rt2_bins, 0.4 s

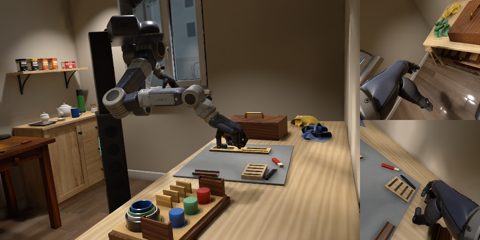R 254 -576 123, 8 8 -99, 81 -59 2, 19, tips 17 24 106, 17 72 108, 6 44 74, -10 40 66, -22 39 59. L 306 334 265, 0 0 -100, -97 -25 0, 96, tips 15 12 123, 21 -106 124, 4 -106 125, -13 -107 122, -28 -104 102. Base. Camera -220 -1501 432, 29 94 -18, 95 -31 -9

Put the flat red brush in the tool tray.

0 198 146 114 118 130 158 230 128 133 127 128 125 126 129 128 127 128 128 127 128 128 127 128 128 128 128 128 128 0 128 128 128 128 128 128 128 128 128 128 128 128 128 128 128 128 128 128
